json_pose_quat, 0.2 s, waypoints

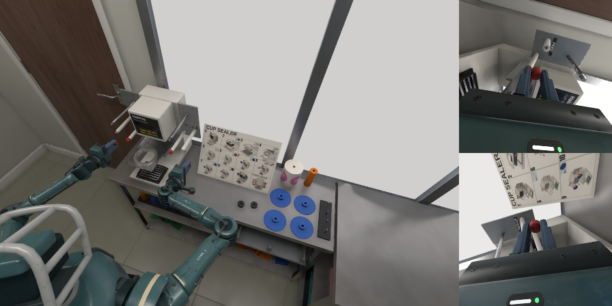R 634 -106 193, 97 -10 -22, -22 2 -97, 20. L 653 290 215, 98 -9 -16, 16 -1 99, 20. Base. Camera 22 -426 1077, 63 12 -76, 22 -98 3
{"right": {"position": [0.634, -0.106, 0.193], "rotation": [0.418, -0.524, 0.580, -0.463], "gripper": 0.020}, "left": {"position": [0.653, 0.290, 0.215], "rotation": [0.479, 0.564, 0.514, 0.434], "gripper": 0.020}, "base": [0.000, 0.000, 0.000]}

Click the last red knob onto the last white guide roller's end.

{"right": {"position": [0.644, -0.058, 0.218], "rotation": [0.470, -0.479, 0.531, -0.518], "gripper": 0.000}, "left": {"position": [0.682, 0.323, 0.219], "rotation": [0.521, 0.528, 0.475, 0.473], "gripper": 0.000}}
